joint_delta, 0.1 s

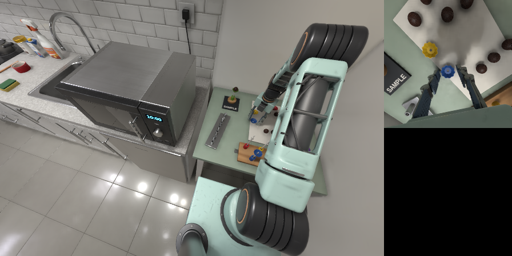R joints 3 52 -6 90 8 38 13, 574 -76 35, 0 -1 -100, -44 -90 0, 50. Torso joints 450. Camera -14 155 722, 51 15 -85, 29 -96 0

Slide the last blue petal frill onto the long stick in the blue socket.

R500500500500500500500486
